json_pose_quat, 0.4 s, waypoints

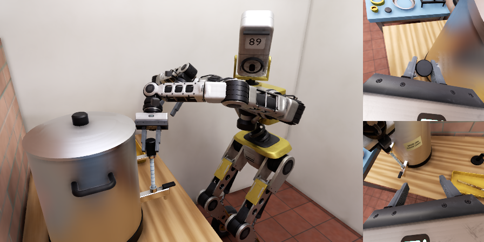R 411 -125 305, 72 18 -67, 25 -97 0, 79. L 595 83 277, 41 58 -71, 81 -58 0, 33. Base. Camera 933 767 702, -51 -76 -40, -83 56 0
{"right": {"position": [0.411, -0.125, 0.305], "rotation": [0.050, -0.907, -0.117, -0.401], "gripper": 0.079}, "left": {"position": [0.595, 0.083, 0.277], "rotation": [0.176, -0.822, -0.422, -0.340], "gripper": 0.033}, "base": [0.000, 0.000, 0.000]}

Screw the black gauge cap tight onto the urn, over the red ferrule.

{"left": {"position": [0.600, 0.077, 0.276], "rotation": [0.065, -0.911, -0.154, -0.377], "gripper": 0.022}}
